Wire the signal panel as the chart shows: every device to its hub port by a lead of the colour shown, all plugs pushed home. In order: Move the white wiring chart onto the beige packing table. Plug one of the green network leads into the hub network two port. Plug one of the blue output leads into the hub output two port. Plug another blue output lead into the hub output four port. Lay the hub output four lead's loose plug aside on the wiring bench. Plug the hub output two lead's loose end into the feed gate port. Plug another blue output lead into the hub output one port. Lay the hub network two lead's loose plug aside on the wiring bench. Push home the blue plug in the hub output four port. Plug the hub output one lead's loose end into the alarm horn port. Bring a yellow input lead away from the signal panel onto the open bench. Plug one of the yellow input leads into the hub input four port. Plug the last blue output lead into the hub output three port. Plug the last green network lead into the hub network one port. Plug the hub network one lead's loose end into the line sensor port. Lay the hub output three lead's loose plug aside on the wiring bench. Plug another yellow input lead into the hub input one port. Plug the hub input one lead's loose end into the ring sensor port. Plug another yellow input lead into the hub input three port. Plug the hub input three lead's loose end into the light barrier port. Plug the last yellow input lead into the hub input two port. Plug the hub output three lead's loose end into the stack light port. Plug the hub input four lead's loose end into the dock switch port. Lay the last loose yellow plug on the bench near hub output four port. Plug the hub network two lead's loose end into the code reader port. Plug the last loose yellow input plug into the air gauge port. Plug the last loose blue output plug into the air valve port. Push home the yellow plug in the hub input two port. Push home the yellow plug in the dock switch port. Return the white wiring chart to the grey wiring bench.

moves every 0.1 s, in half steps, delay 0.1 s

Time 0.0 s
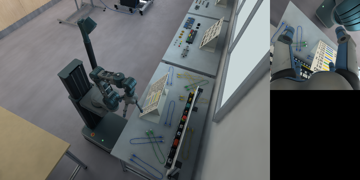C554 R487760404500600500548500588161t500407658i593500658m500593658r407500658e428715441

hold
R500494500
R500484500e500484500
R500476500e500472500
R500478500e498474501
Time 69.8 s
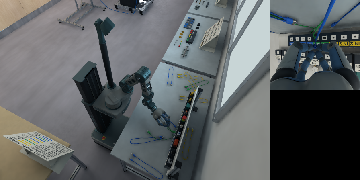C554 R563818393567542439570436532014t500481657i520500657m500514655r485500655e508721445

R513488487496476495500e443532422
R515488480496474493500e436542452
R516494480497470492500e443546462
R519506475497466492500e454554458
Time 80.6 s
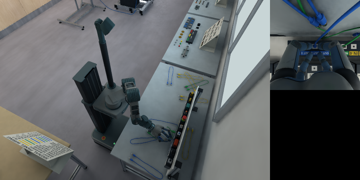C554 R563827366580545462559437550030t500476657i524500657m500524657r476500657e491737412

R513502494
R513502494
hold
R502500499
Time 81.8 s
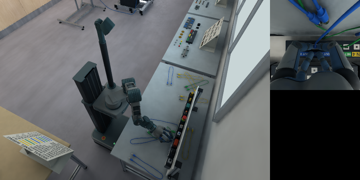C554 R566827365580546462559437550022t500478657i521500658m500519657r482500657e493737411

Ri467500479
Rt500521488i468500478m500479485
Ri467500478m500479485
Rt500521488i467500477m500478484r522500484
R497500499t500522488i466500477m500477484r523500483
Rt500522487i465500476m500476483r524500482
Rt500523487i464500475
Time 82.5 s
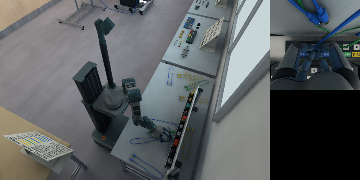C554 R566828365581546462559437550009t500482656i518500657m500509652r492500652e493737411

Rt500523486i464500474m500475481r525500481
Rt500526484i460500470m500472478r528500477
Rt500527482i458500467m500470475r530500474
hold
R500500500
R504498499t500527483r530500475
R509498497
R516496497
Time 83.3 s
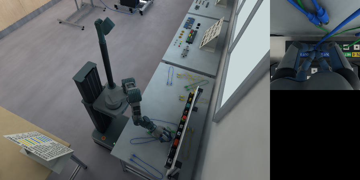C554 R566828365580546462560437550008t500482655i518500656m500509652r492500652e493737411

R522496495
R522498495
R525496494
R527496491
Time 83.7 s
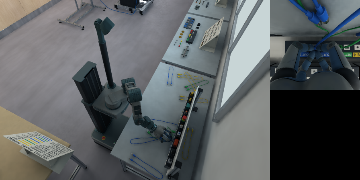C554 R566828365580547462561438549008t500482655i517500656m500509652r492500652e495737411

hold
R527496493
hold
hold
R517496494t500514492i477500486m500484489r516500489
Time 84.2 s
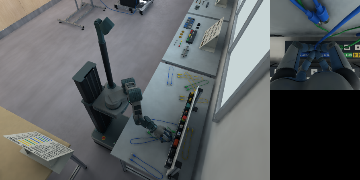C554 R567828365579547462561438549008t500482655i517500656m500509652r492500652e495736411

R508498497t500501500i501500500m500501500r501500500
R504498499t500498500i502500500m500502500r498500500
R502500499t500496500i503500500m500503500r496500500
R501502502m500502499
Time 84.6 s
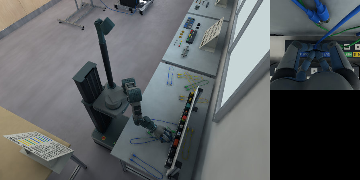C554 R567827364580546462560437550014t500479656i521500657m500512653r489500653e494737411

Ri501500499
R497500503
R495500504
R489498506
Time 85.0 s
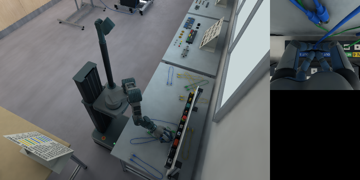C554 R566828365580546462560437550018t500477656i522500656m500514652r487500652e494737411

R485496507
R478494509i502500500m500504501r495500501
R471490514t500499501i503500501m500508504r491500503
R460484520t500498501m500509504r490500503
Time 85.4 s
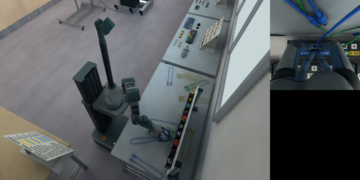C554 R562827367580546462560437550020t500477656i523500656m500515652r485500653e491736412

R449482523501498502500t500498501i502500501m500508504r492500503
R442482523502488506500t500498501r494500502
R446484520506476511500m500503502r496500502
R461490511506470513500m500502501
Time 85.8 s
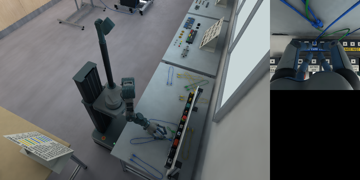C554 R551823372581548466559439553030t500475657i525500657m500524657r476500656e483732415

R478496503505466515500
R491500499504464518500m500501500
R498502494504466518500
R504506492503466516500
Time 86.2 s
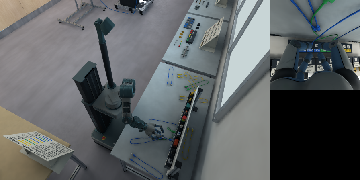C554 R547822373580558488551443564032t500474657i525500657m500525657r474500657e480729415

R508508491501466516500
R509512491499466517500
R510514492499468517500
R510520492499470515500
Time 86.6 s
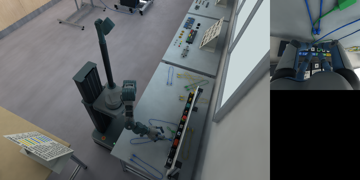C554 R548825372573568508540448576033t500474657i525500657m500526657r474500657e484731409

R511526494497474511500
R507518496498484507500
hold
hold
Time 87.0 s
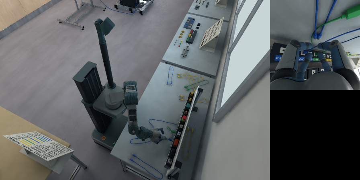C554 R550829371566573518532452582033t500474657i525500657m500526657r474500657e488734404

hold
hold
hold
R479510513499512498500t500504500i496500500m500495500r504500500
R458522525501524496500
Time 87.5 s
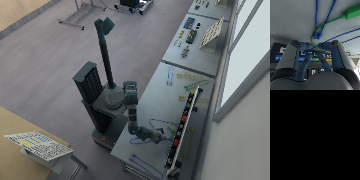C554 R550829371566573517532452581033t500474657i525500657m500526657r474500657e488734404

R451532535501524496500t500504500m500495500r505500500
R459540537501520496500t500504500i496500500m500495500r505500500
R474540536501516497500t500504500i496500500m500495500r505500500
R486532534500512500500t500504500i496500500m500495500r505500500
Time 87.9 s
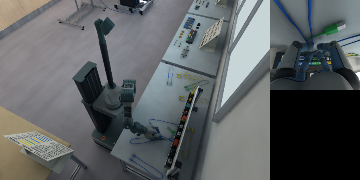C554 R541836378571571506544450575021t500480657i520500657m500519657r480500657e482734409

R504524539t500504500i496500500m500495500r505500500
R520514548t500504500i496500500m500495500r505500500
R532508559t500505500i496500500m500495500r505500500
R539502567t500505500i496500500m500495500r505500500
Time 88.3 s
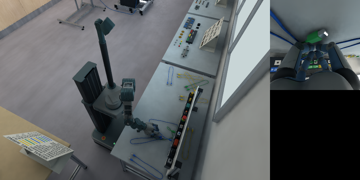C554 R542841388571571503547450573010t500485657i516500657m500514658r486500657e481734411

R541500566t500504500i496500500m500495500r505500500
R536498558t500505500i496500501m500494500r506500500
R514486529501500497500t500505500i495500500m500494499r506500499
R491472497501500496500t500506500i494500500m500492499r508500499
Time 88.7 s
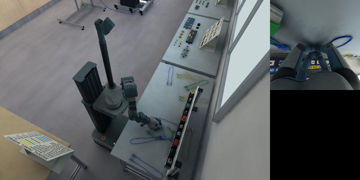C554 R550841401571571503546450573003t500489658i513500658m500511659r488500659e487732418

R477464455501498496500t500507499i493500499m500491498r509500498
R477464425501496496500t500509499i492500499r510500498
R488474407501494496500t500509498i490500498
R498486406501494496500t500510495i488500494m500487493r514500493
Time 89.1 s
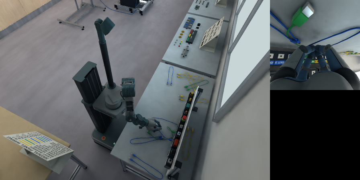C554 R546833390573568504544449574001t500490661i512500661m500510661r489500661e483729417

R510498427t500519489i476500486m500474485r527500485
R514506453t500526484i466500476m500464476r537500475
R512506479t500527482i463500474m500462473r539500472
hold
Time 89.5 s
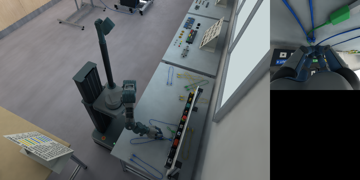C554 R548833376574567506541448575000t500492660i510500660m500508660r490500661e484734407

hold
Rt500526483
hold
hold
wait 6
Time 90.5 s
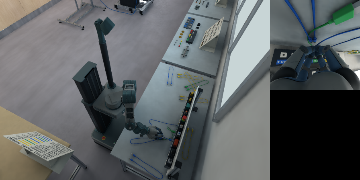C554 R548833376574567506542448575000t500492660i510500660m500508660r490500661e485734407

hold
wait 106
Re502496493
Re506488479
Re507482470
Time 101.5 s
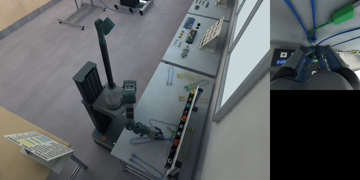C554 R548833376574567506542448575000t500492660i510500660m500508660r490500661e485734406

Re506482466
Re505482465
Re500484462
Re498486463
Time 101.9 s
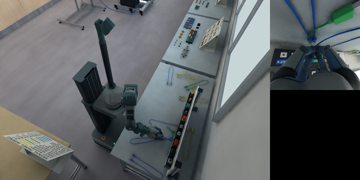C554 R548833376574567506542448574000t500492660i510500660m500508660r490500661e486730400

Re499486458
Re497480446
Re499476429
R496500493502500499500e494486445
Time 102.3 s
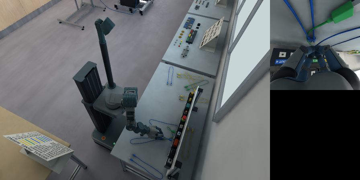C554 R549833376574567506542448575000t500492660i510500660m500508660r490500661e486727394

Re496494463
Re497494465
R499494496499496503500t500523485i467500477m500466476r535500475
R496478495497488511500t500509492i484500487m500484487r518500486
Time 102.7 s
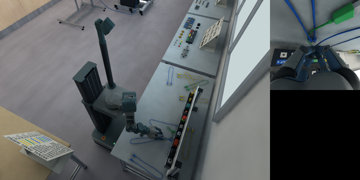C554 R548833376574567506541448574000t500492660i510500660m500508660r490500661e486725384

R494468496497478518500t500490497i506500495m500508495r494500495
R490470489496472520500t500483498i515500498m500518498r484500497
R484478484496468518500i514500499m500516499
R485480486495464516500i511500501
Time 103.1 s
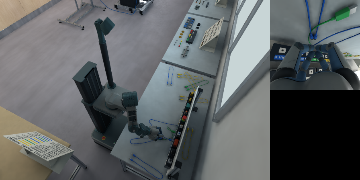C554 R546827374563576516534455582019t500480657i518500657m500518657r482500657e488718391

R482484485494464515500
R479486482494464515500t500499500
R477486482494464513500
R477488482493464511500
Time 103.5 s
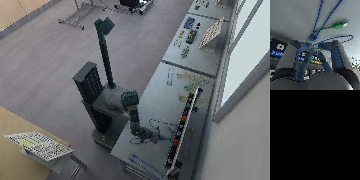C554 R542824371548583527515461591032t500475658i526500658m500526657r474500658e489717392

R475490483494464508500
R475492481494462508500
R474492479492462509500
R472492480494462506500
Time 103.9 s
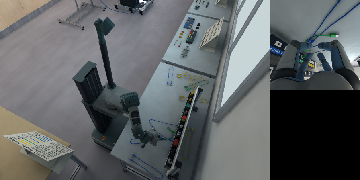C554 R536822367534587535492466594033t500474658i526500658m500526657r474500658e489717390

R470494480493462504500
R470494478495462504500
R470494480495462504500
R470496478495462504500
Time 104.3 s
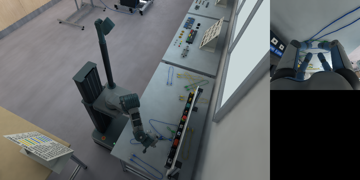C554 R529820363521590538467470589033t500474658i526500658m500526657r474500658e490718387

R468498479494462502500
R468498479496462501500
R472498478498466501500e487500475
R479498480498472501500e471496463
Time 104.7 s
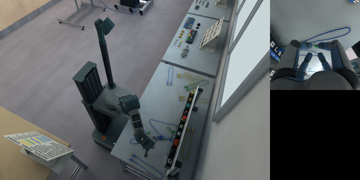C554 R522820359509591540443472577033t500474658i526500658m500526657r474500658e490719384

R478498484498476501500e464496461
R479498488500478500500e463500464
R479500486500474500500e461508460
R475500481502470499500e456518456
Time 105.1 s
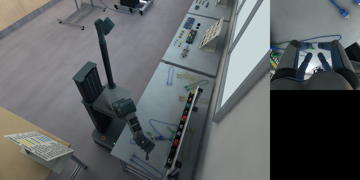C554 R517820355501592540430472566033t500474658i526500658m500526657r474500658e483719376

R470500478502466499500e453530454
R468502479502462499500e455540460
R468502479504462501500e463550464
R470504478506462500500e472556467
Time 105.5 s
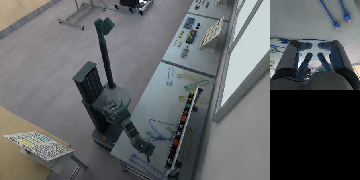C554 R510820350490591539415471545033t500474658i526500658m500526657r474500658e473724367

R469506477507462502500e484556470
R471506476507462502500e495550472
R473506477508462504500e505550471
R473508477508464506500e513546470
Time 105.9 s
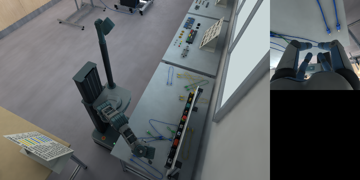C554 R503820345478589539407469518033t500474658i526500658m500526657r474500658e470736361

R473512477509464508500e520542472
R476512478509464509500e528536476
R479514480510464511500e533536479
R481516481510464511500e539536479
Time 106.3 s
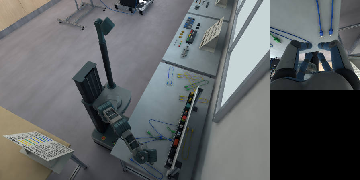C554 R497823340462585536408463490033t500474658i526500658m500526657r474500658e473745355

R484526484511470513500e544540479
R487536487509478516500e544546481
R493530492506486513500
R497514497
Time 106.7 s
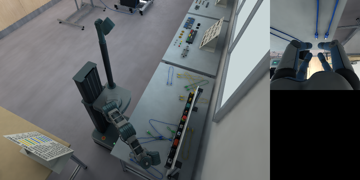C554 R494829337447578534415456469033t500474658i526500658m500526657r474500658e482753350

R498502501501498502500
hold
hold
R500502500
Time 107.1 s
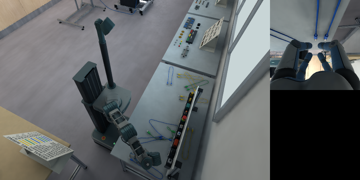C554 R493829337446577534417455467033t500474658i526500658m500526657r474500658e484756350

R494516502501502502500
R490530501502504506500
R492536501502502506500
R494534502501502504500
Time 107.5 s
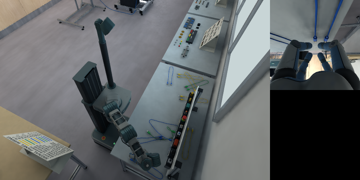C554 R492834337444575535417453469033t500474658i526500658m500526657r474500658e484759349

R496528501
R498520501
R500514500
R500510500t500505500i495500500m500495500r506500500
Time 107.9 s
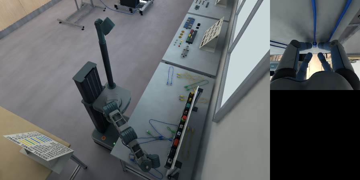C554 R491839337444574536418453469033t500474658i526500658m500526657r474500658e484765348

R502506499
R502506499t500504500i496500500m500495500
R504506499t500502500m500495500r505500500
R504506499m500498499r502500499
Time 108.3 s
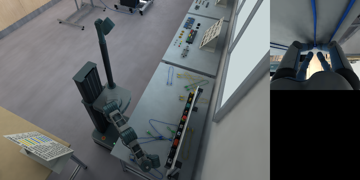C554 R492840337444574536418453469022t500480657i520500657m500521657r479500658e484766348

R502506499t500503499i495500498m500495497r506500497
Rt500503498i494500497m500494496r506500496
hold
Rm500497499
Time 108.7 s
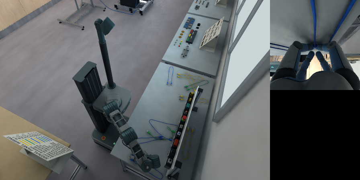C554 R492840337444574536418453469015t500481656i519500656m500515655r485500655e485766348

Ri495500498m500499500
hold
hold
R500496500
R503488501
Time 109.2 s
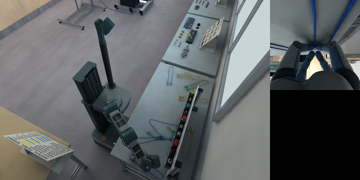C554 R492840337444574536418453469014t500481656i519500656m500514654r487500654e484767348

R503478503497508497500i496500499m500501501r499500501
R506470506493516492500t500501500i498500499m500503502r497500502
R509470509492526490500i497500499
R515474514492534490500
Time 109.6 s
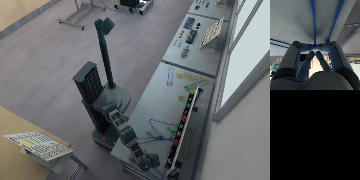C554 R493836338449578537414455477016t500480657i520500657m500515655r485500655e483762348

R520480515493538492500m500501500
R520482516494538494500t500503499i496500498m500500499r501500499
R523484518496538493500i495500498m500499499r502500499
R523486520494538496500
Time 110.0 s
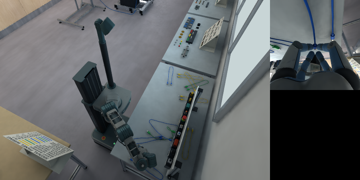C554 R498831341465583544409459504017t500480657i520500657m500516655r485500655e478754349

R526486521495538497500
R528486520495538497500
R530488522497538497500i497500499m500501501r499500501
R528488520497540497500i496500498m500500501
